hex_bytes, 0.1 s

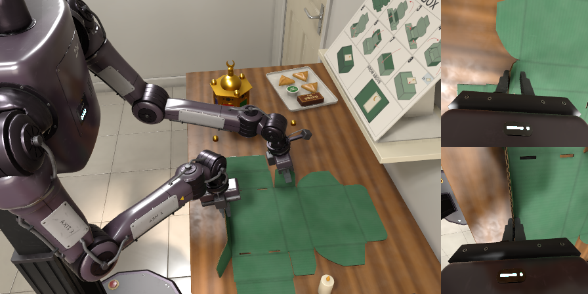R -15 890 691, 17 99 2, 98 -17 7, 3. L 183 882 829, 26 97 1, 8 -1 -100, 23. Base. Camera 1796, -2 67 74, 100 4 0

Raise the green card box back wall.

800800800800800800FFA800800800800800800D0A800800800
